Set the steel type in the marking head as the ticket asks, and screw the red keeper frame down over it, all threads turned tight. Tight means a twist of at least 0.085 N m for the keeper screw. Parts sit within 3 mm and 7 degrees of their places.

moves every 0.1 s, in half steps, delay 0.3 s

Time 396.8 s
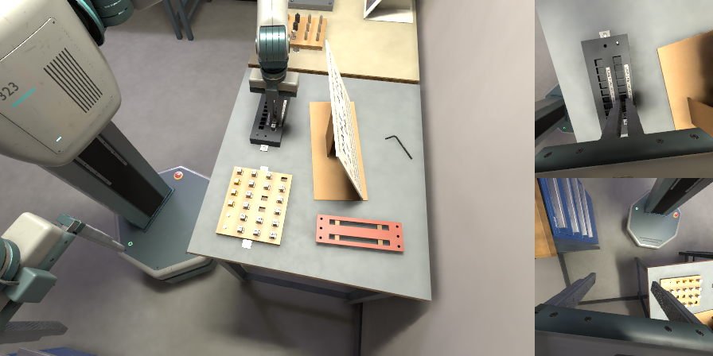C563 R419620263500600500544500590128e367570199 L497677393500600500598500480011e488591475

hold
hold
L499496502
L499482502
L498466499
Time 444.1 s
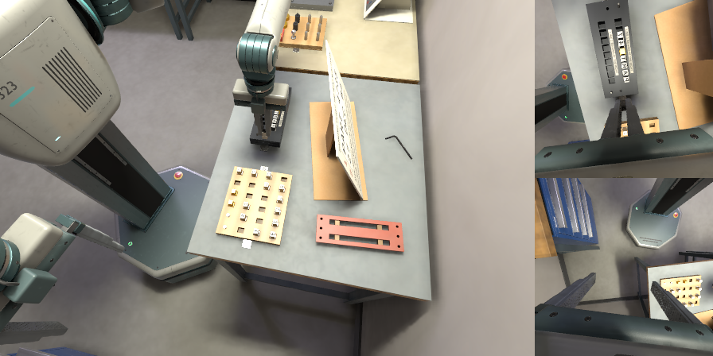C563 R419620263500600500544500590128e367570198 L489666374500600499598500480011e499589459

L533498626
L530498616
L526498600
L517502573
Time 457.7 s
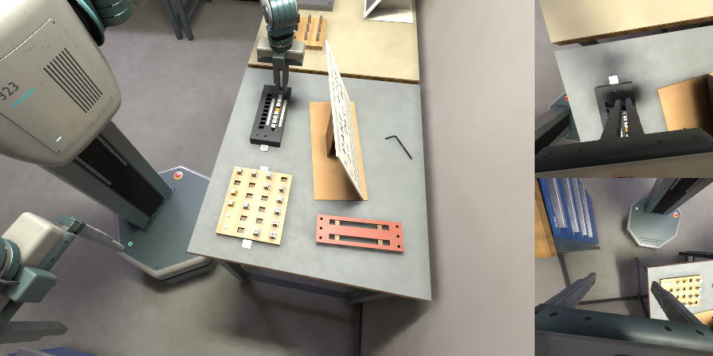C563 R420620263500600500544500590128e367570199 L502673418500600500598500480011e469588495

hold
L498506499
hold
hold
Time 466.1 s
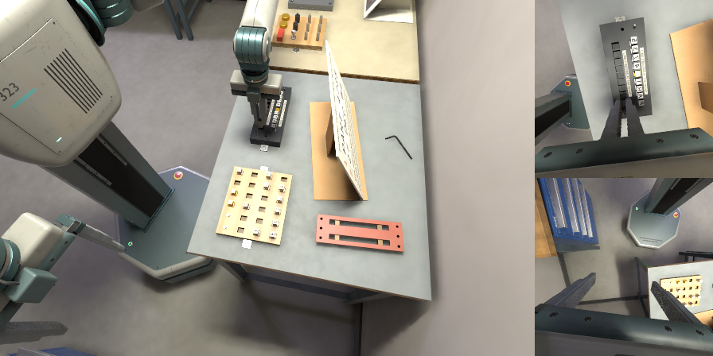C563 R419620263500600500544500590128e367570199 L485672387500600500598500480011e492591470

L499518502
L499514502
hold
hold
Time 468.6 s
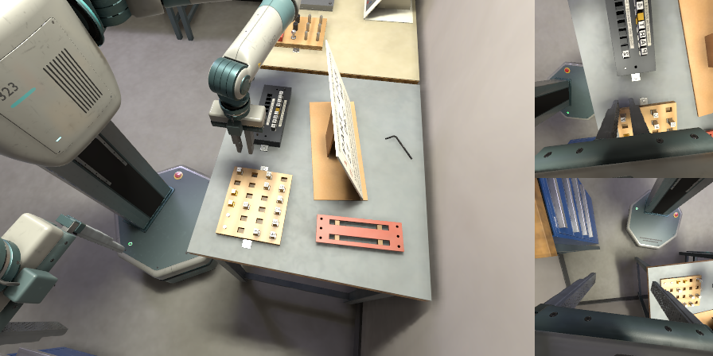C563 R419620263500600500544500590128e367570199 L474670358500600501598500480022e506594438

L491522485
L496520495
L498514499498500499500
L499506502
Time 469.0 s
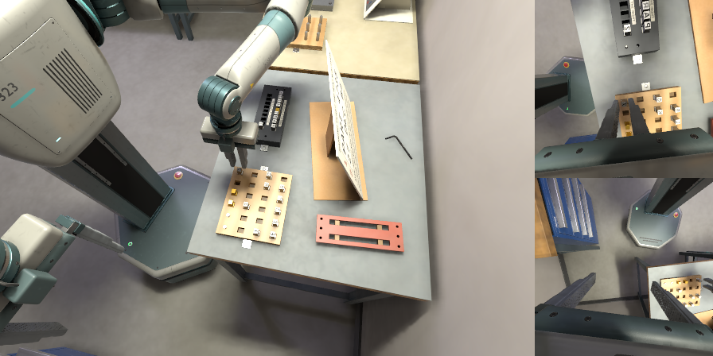C563 R419620263500600500544500590128e367570199 L470673349500600501598500480022e508597424

hold
hold
L499514502e500504500
L499528502
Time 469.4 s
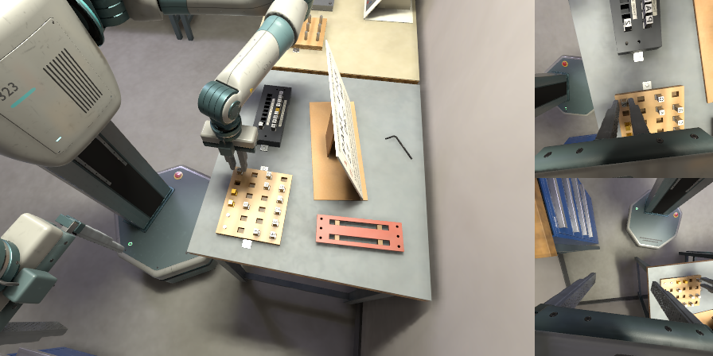C563 R419620263500600500544500590128e367570199 L470675348500600500598500480022e508599423

L499530502
L499524502
hold
hold
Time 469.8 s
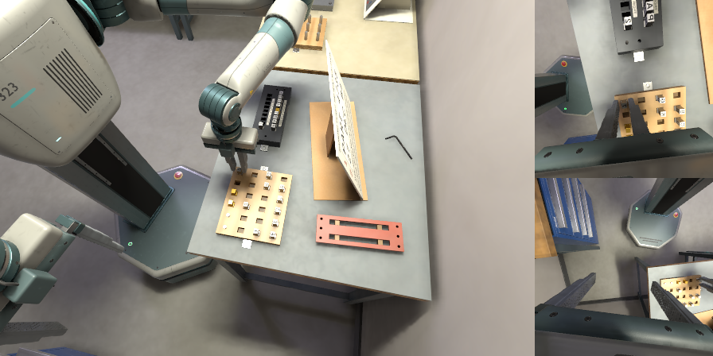C563 R419620263500600500544500590128e367570199 L470677348500600500598500480022e508600423

hold
L499500502500500500486
hold
hold
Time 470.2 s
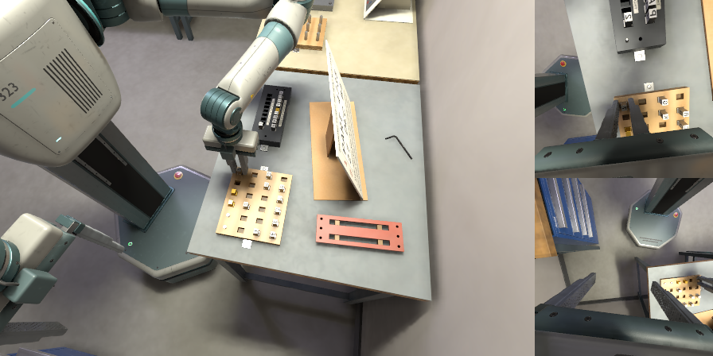C563 R419620263500600500544500590128e367570199 L470680348500600500598500480022e508601423

hold
L499496502
L499484502500500500496
L499466502
L500444504500500500504
L502430511
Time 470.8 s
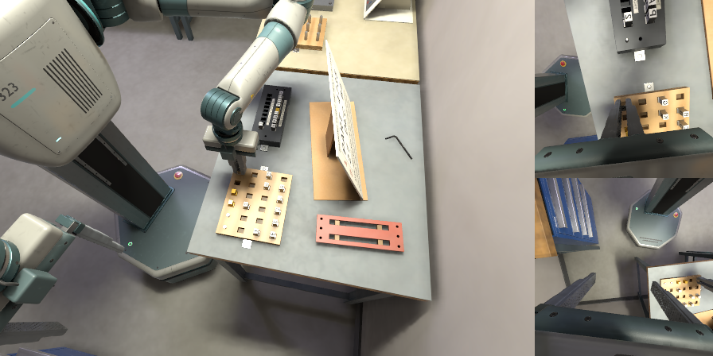C563 R419620263500600500544500590128e367570199 L470680348500600500598500480011e508601423

L510432533
L520442558
L530462583
L537480602
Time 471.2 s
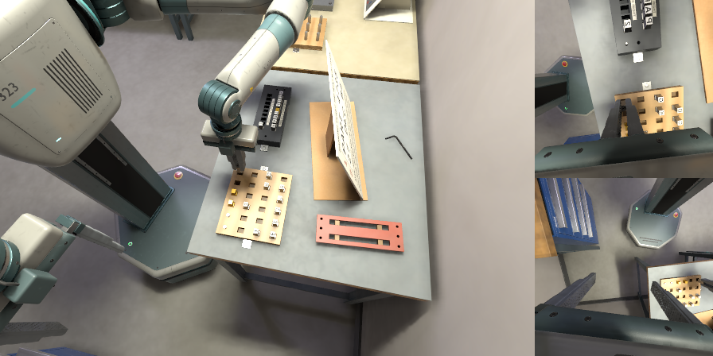C563 R419620263500600500544500590128e367570199 L470673349500600500598500480011e508597424

L539492613e459482638
L540498616
L540498616
L541498614
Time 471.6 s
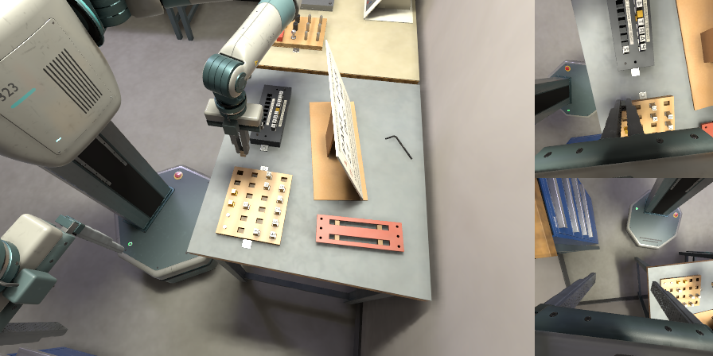C563 R419620263500600500544500590128e367570199 L474666359500600500598500480011e506592438

L538498607
L532498594
L524502570
L514506545
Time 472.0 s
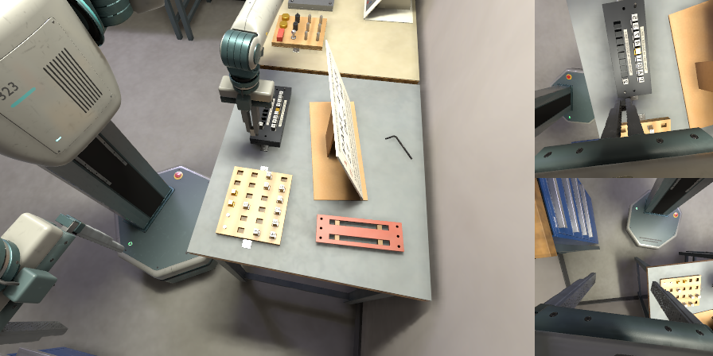C563 R419620263500600500544500590128e367570198 L481666377500600500598500480011e498590460

L507520523
L502530511
L500532504
L499526502
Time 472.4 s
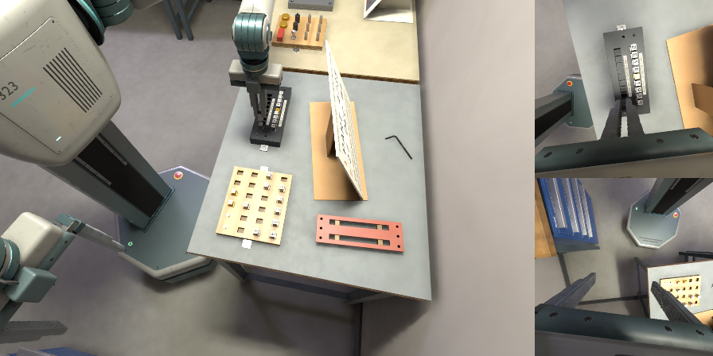C563 R419620263500600500544500590128e367570199 L486666389500600500598500480011e489589474

L498516499
L498508499
hold
hold
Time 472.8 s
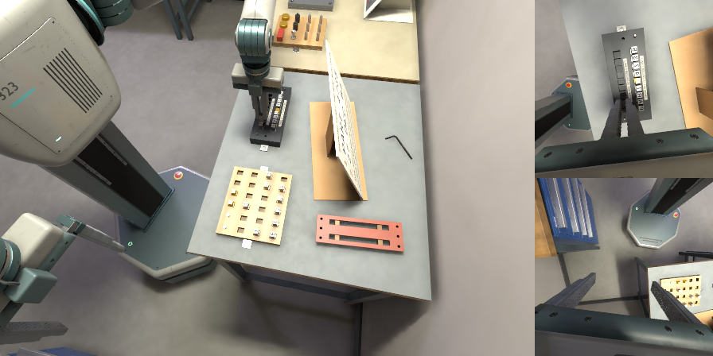C563 R420620263500600500544500590128e367570198 L486671391500600500598500480011e489591475

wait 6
L497502501
L497508501
L497514501
L497516501
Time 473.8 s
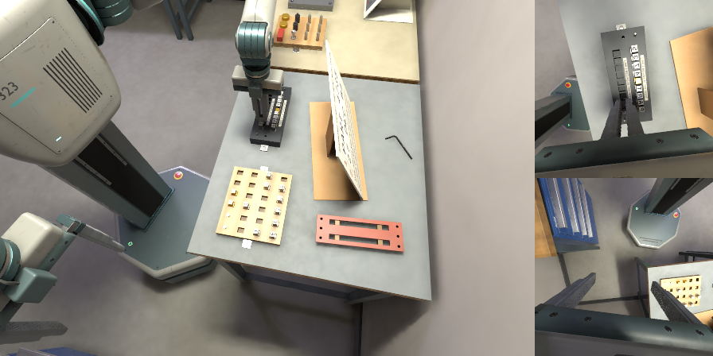C563 R419620263500600500544500590128e367570199 L486672391500600500598500480011e489592475

L497518501
L497518501
L497514501
hold
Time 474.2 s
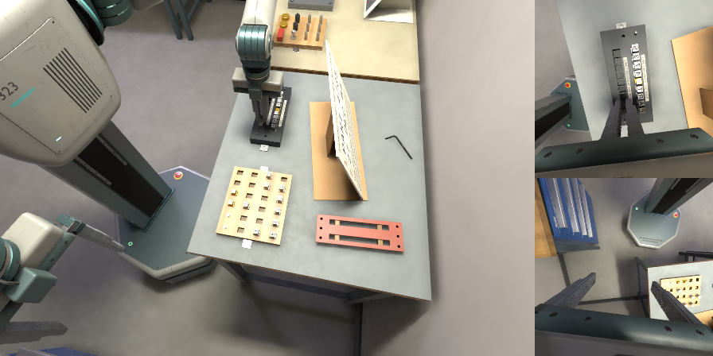C563 R419620263500600500544500590128e367570199 L486674391500600500598500480011e489593474

hold
hold
hold
L497498501500500500511
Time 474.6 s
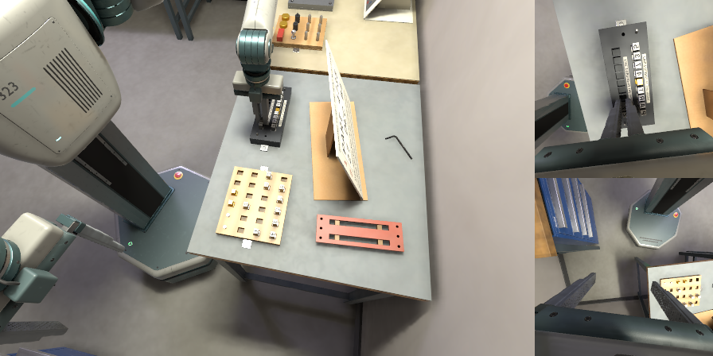C563 R420620263500600500544500590128e367570199 L486677391500600500598500480011e489594474

hold
hold
hold
L500490500e504486498
L500472500e502484501
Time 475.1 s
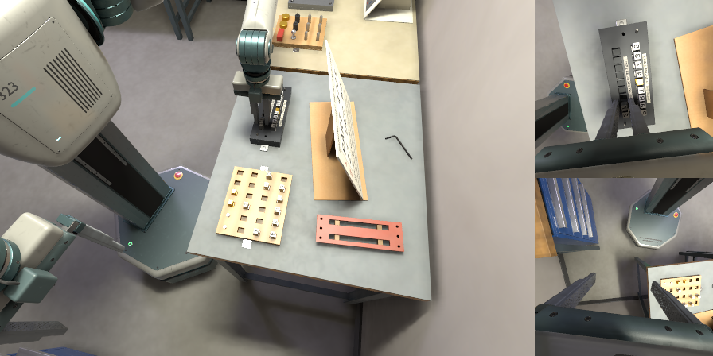C563 R419620263500600500544500590128e367570199 L486677391500600500598500480022e489594474

L497458493e507476493
L490454482e515482481
L483462456
L474476426
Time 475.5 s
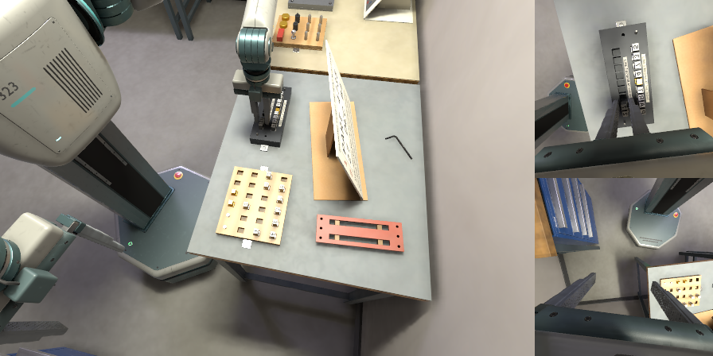C563 R420620263500600500544500590128e367570199 L486675391500600500598500480022e489593474

L466490400
L462498385
L459502381
L458502380e558514354
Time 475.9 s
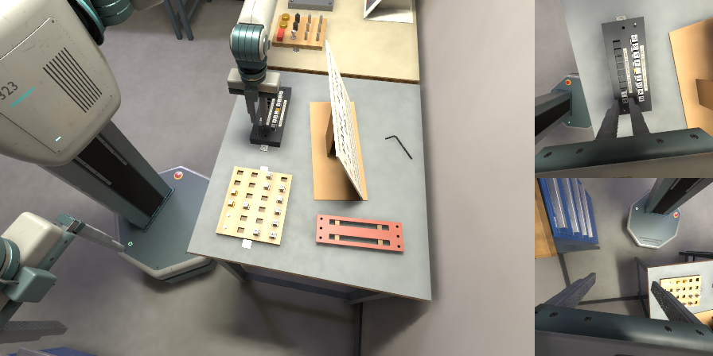C563 R419620263500600500544500590128e367570199 L484669383500600500598500480022e493591469

L456502379e550510351
L456502379
L459502379
L459502379
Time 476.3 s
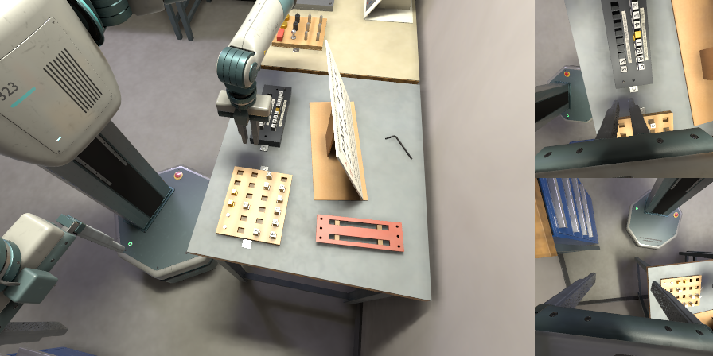C563 R420620263500600500544500590128e367570199 L478670365500600500598500480022e503593447

L460502384
L462502395
L470506417
L477512443
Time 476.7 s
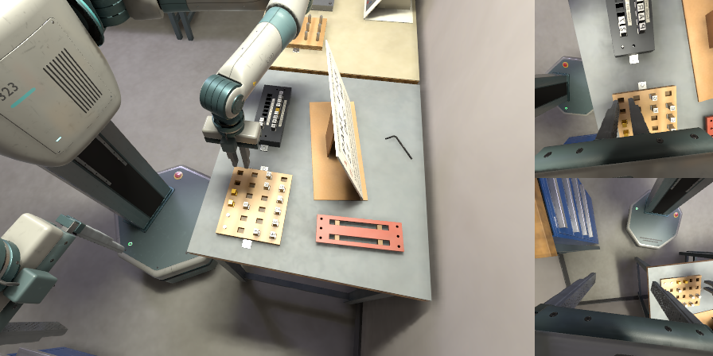C563 R419620263500600500544500590128e367570199 L471670346500600501598500480022e509595424

L485518467
L493522486
L496520495
hold
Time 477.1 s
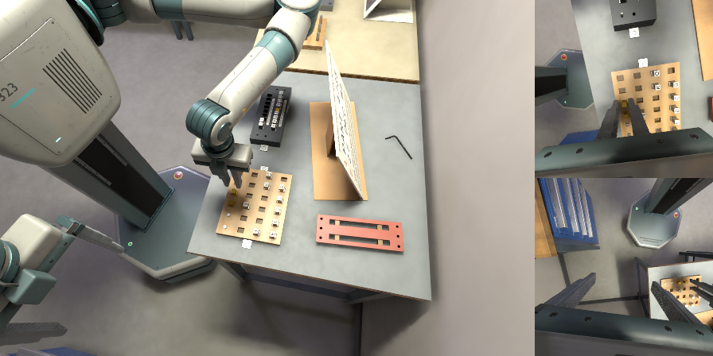C563 R419620262500600500544500590128e367570199 L467672333500600501598500480022e509597406

L499506502
hold
hold
hold
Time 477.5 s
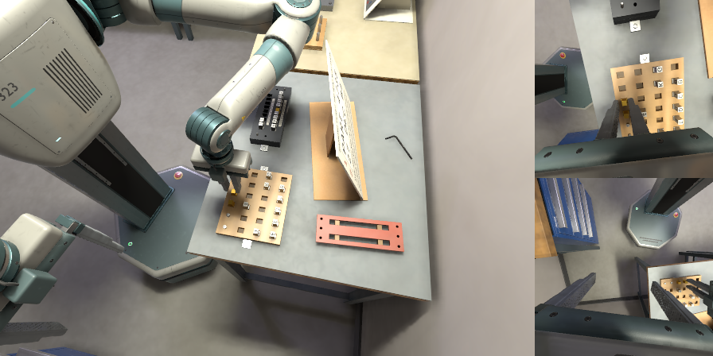C563 R419620263500600500544500590128e367570199 L466675331500600500598500480022e509600404

hold
hold
hold
L501498503
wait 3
L499514502
L499528502
L498530503
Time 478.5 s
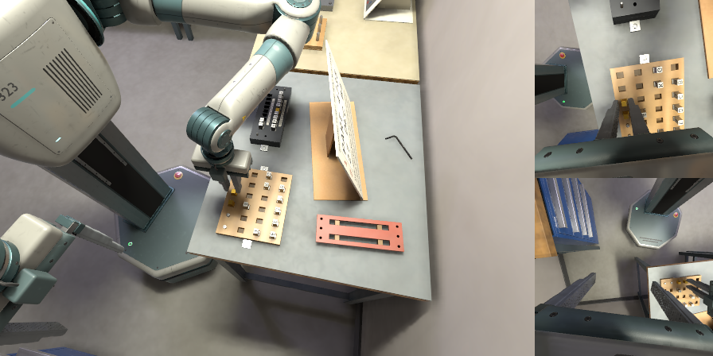C563 R419620263500600500544500590128e367570199 L466675331500600500598500480022e509600404

L501524503
L501512503
hold
hold
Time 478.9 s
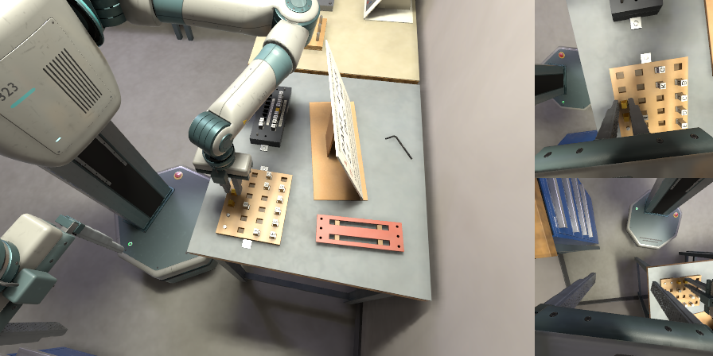C563 R419620263500600500544500590128e367570199 L466679331500600500598500480022e508602404

L499500502500500500486
hold
hold
hold
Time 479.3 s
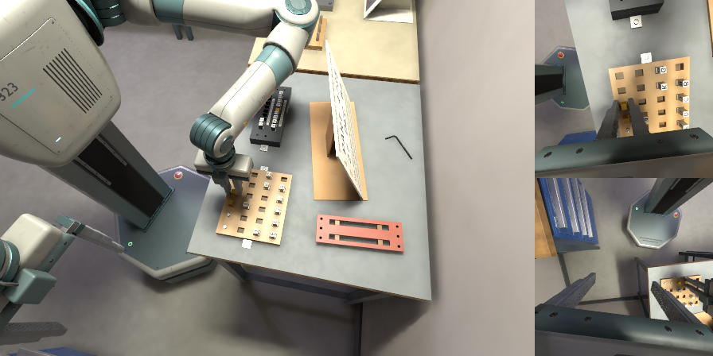C563 R419620263500600500544500590128e367570199 L466680332500600500598500480022e508603405

L499496502
L499484502500500500496
L498466503
L500444507498500499504
L503430514e507450514
L509432534e506448535
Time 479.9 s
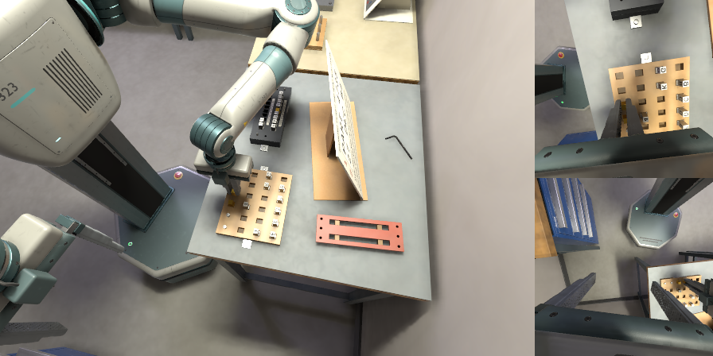C563 R419620263500600500544500590128e367570199 L466679331500600500598500480011e508603405

L517442558
L525462587
L532480606
L533492619
